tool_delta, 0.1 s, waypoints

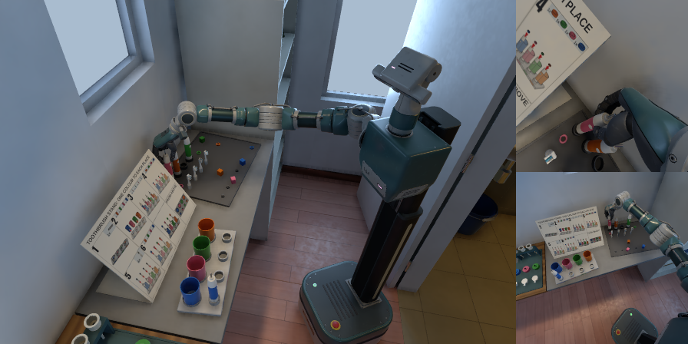R -345 859 1031, 0 100 0, -99 0 -17, 18, tips 14 30 124, 25 63 126, 5 63 125, -10 41 59, -21 40 54. Base. Camera 1002, 2 66 75, 100 -2 0

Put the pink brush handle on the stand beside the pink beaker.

R529482450500500500486t503524491i497487495m500490496r500501497l500502497 B501499500
